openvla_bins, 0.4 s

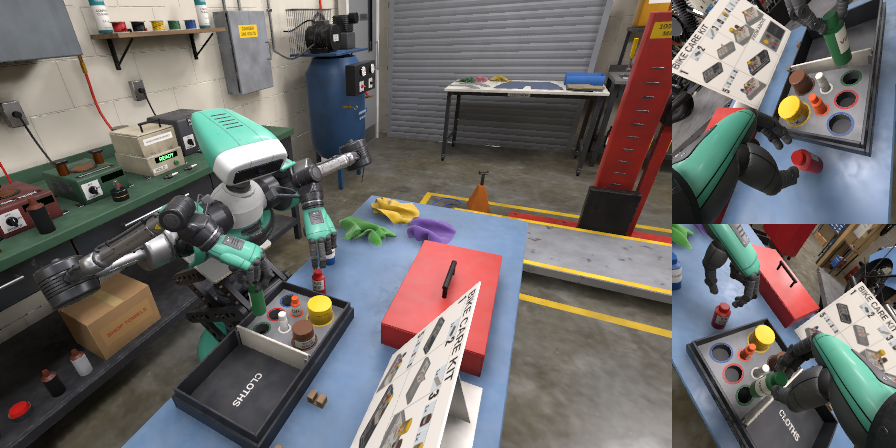R -183 132 784, 8 86 50, 100 -7 -4, 14, tips 15 31 125, 24 61 126, 6 60 125, -10 43 56, -22 42 51. L -53 95 947, 5 87 49, -27 -46 85, 32, tips 15 -23 124, 24 -70 125, 6 -71 125, -10 -40 66, -21 -39 60. Base. Camera 663, -5 -87 -49

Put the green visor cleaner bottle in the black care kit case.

128 152 142 128 128 128 1 128 128 128 128 128 128 128 128 128 128 128 128 128 128 128 128 128 128 128 128 128 86 128 128 128 128 128 128 128 128 128 128 128 128 128 128 128 128 128 128
